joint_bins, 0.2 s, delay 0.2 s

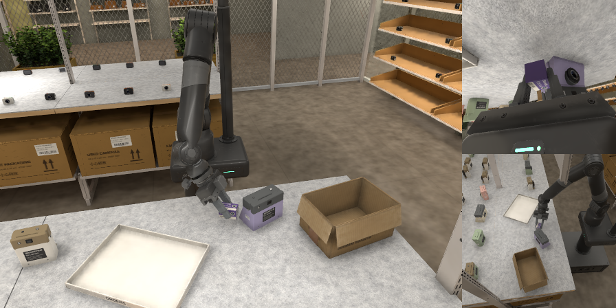R joints -21 22 -27 126 67 45 53, 530 91 59, 20 50 -84, -93 36 -1, 34. Camera 1343 28 718, -87 8 -49, 11 99 -3

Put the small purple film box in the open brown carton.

121 116 127 115 105 143 150 73
